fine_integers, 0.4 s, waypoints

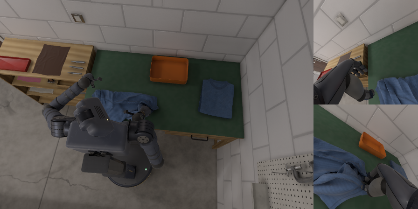R 302 -179 958, 0 0 -100, 94 -34 0, 0, tips 14 40 124, 21 49 125, 3 48 126, -12 47 122, -27 49 110. L 496 227 1052, 0 0 -100, -94 -33 0, 56, tips 15 -11 125, 21 -82 126, 4 -82 125, -13 -82 122, -27 -84 109. Base. Camera -160 -303 2361, 36 2 -93, 6 -100 0
30227,-17851,95772,-25735,-18016,85,0,1429,4018,12413,2135,4948,12540,286,4756,12568,-1249,4708,12159,-2712,4874,10961,49568,22665,105219,-25664,18114,-13,5567,1506,-1150,12469,2088,-8211,12557,388,-8224,12492,-1253,-8219,12180,-2750,-8385,10928,0,0,0

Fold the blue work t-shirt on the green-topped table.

30203,-17856,95787,-25733,-18023,82,0,2151,8291,9721,1800,2297,11144,576,3467,11828,-1245,4714,12151,-2755,4958,10958,49556,22640,105263,-25672,18106,-20,5558,1513,-1159,12471,2046,-8294,12549,385,-8255,12570,-1257,-8208,12204,-2745,-8398,10926,-901,39,-963
